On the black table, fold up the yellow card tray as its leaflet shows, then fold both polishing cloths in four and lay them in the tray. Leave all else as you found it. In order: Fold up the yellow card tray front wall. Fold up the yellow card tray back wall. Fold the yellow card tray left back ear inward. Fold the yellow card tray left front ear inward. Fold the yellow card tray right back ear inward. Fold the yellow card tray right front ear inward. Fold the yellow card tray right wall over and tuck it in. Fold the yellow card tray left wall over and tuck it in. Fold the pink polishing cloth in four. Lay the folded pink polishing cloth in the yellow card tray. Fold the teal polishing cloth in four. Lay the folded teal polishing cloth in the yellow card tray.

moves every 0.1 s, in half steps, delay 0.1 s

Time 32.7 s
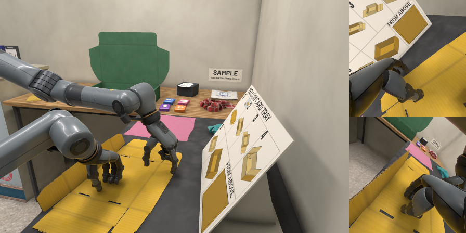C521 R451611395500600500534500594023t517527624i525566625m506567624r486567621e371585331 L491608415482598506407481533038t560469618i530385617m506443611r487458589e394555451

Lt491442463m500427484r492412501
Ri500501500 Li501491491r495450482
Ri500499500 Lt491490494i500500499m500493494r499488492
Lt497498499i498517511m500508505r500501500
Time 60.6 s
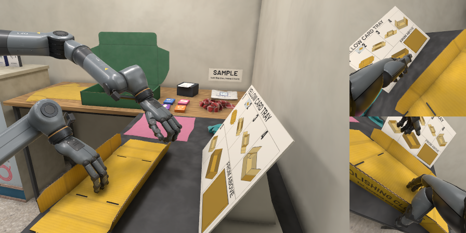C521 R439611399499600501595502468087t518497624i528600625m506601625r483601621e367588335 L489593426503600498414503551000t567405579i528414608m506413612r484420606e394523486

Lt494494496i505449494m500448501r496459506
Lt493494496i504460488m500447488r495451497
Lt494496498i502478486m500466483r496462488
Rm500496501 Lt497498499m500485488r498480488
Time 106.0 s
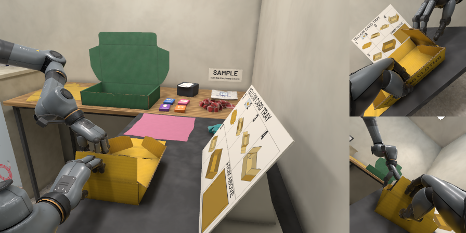C521 R447597379514564575512423563041t517517624i526573624m506576624r485577621e354592327 L438608419507600498405508529000t517461623i524447624m506448623r487450620e371543507

Ri501506501m500501501
Ri501507501
hold
hold
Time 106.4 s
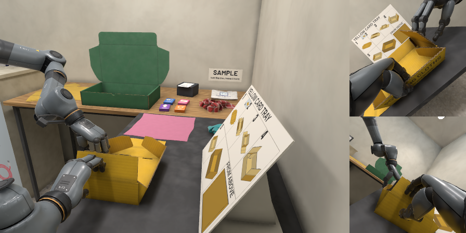C521 R447597379514564575512423563043t517517624i526575624m506577625r485577621e354592327 L438608419507600498405508529000t517461623i524447624m506448623r487450620e371543507

Ri501506501
hold
Ri501506501
hold
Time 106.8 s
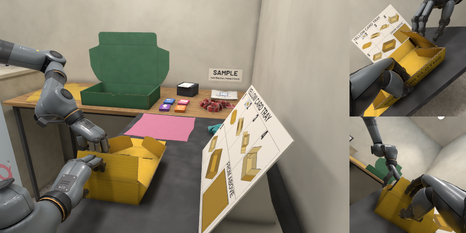C521 R447597379514564575512423563043t517517624i526577625m506577625r485577621e354592327 L438608419507600498405508529000t517461623i524447624m506448623r487450620e371543507

hold
Ri501505500
Rt500499500i501506500
R500498496498500499500t500494500i501511499m500506500r500506500
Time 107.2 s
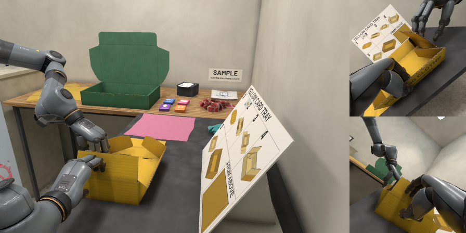C521 R447597379514564575512423563044t517517624i526578625m506577625r485577621e354592327 L438608419507600498405508529000t517461623i524447624m506448623r487450620e371543507

R497494486496500500500i501512499
R495488485493500502500i501510499
R498484493493500502500r500501500
R501480503491500501500i500502500
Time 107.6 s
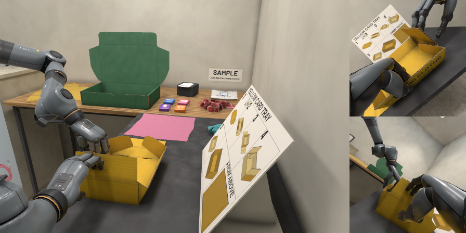C521 R446595376513567573512426566058t517511624i527588624m506583625r484583621e353591325 L438608419507600498405508529000t517461623i524447624m506448623r487450620e371543507

R505480510491500501500
R504486517489500502500i500499501
R505494521487500501500i500499501
R505500521486500503500i500499500
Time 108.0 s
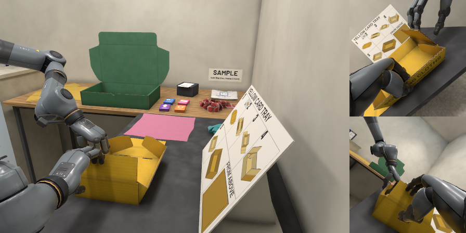C521 R446592379512573567513432572057t517511624i527585625m506583625r484583621e355591324 L438608419507600498405508529000t517461623i524447624m506448623r487450620e371543507

R505506521486500503500i500499500
R506508519486500503500
R504510517486500503500i500499500 Li499517492r500501500
R503512514489500502500i500498500
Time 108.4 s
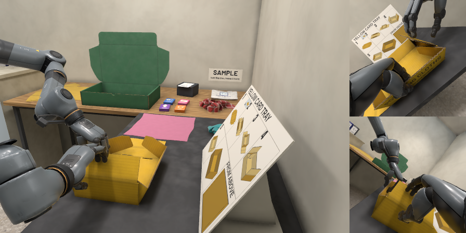C521 R447593382511580560514439578057t517511624i527585625m506583625r484583621e357590323 L438608419507600498405508529000t517461623i524447624m506448623r487450620e371543507

R503512514491500501500
R503510510i500498500m500499500
R502508505
hold
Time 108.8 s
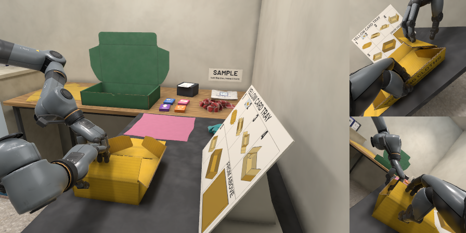C521 R447594384511582557514442580056t517511624i527583625m506583624r484583621e358590324 L438608419507600498405508529000t517461623i524447624m506448623r487450620e371544507

Ri500499500
hold
R501506503497500501500
R500510504495500502500
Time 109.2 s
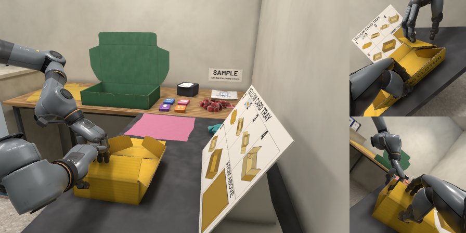C521 R447594384511582556514443581056t517511624i527583625m506583624r484583621e358590324 L438608419507600498405508529000t517461623i524447624m506448623r487450620e371544507

R500512504493500502500
R501512503490500503500m500498500
R500512500490500503500
R500514500490500503500
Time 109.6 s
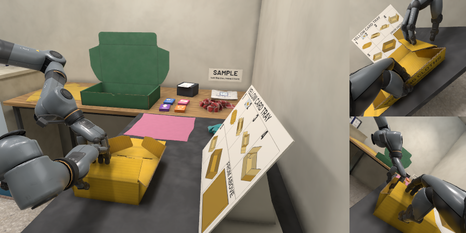C521 R447595385510584553515446583056t517511624i527582625m506585624r484583621e358589323 L438608419507600498405508529000t517461623i524447624m506448623r487450620e371544507

R501516498490500503500m500496500
R501516498490498503500
R502516501
R501516503495500502500m500494500
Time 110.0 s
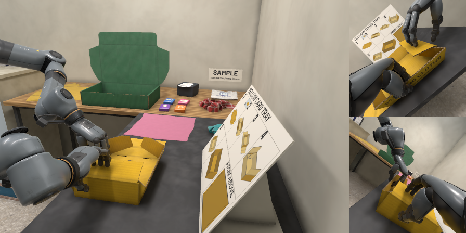C521 R447597384509587548515451586056t517511624i527582625m506585624r484583621e359589322 L438608419507600498405508529000t517461623i524447624m506448623r487450620e371544507

R501516503495500502500m500494501
R502516501495500502500
Rm500494501
Rm500493501
Rt500498500i500502500m500495501r500502500
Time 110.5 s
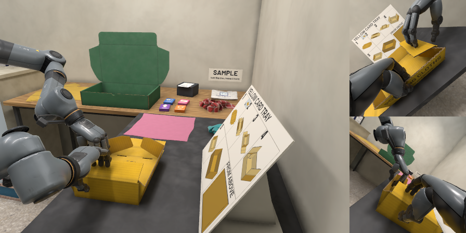C521 R447597385510587548515451586056t517511624i527582625m506584625r484583621e359589322 L438608419508600498405508529000t517461623i524447624m506448623r487450620e371544507

R502514501499500504500t500493500i501507500m500501501r499507500
R502512501503500503500t500488500i501512500m500507501r499512500
R501508503m500509501
R502506505499500502500t500495500m500510501
R504504508m500509500r500501500
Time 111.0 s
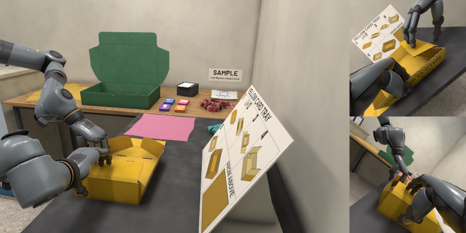C521 R447598384509586550515450585076t517500624i528594625m506590625r483594621e359589323 L438608419507600498405508529000t517461623i524447624m506448623r487450620e371543507

R502502507m500506500
R502502505m500504500
Rm500502500
R503504503
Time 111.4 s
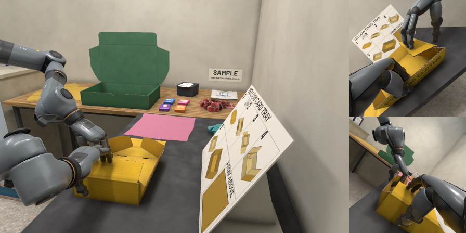C521 R448598386509587549515450585080t517499624i528594625m506598625r483595621e359589323 L438608419507600498405508529000t517461623i524447624m506448623r487450620e371543507

Rm500500499
R502504501m500499500
R501504498m500498500
R500506494
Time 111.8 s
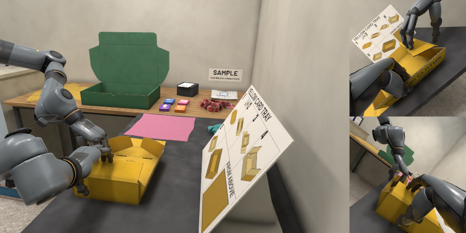C521 R448598386509587549515450585081t517499624i528594625m506598624r483595621e359589323 L438608419507600498405508529000t517461623i524447624m506448623r487450620e371543507

R500506489m500497500
R499504487m500495500
R499504487
Rm500495501
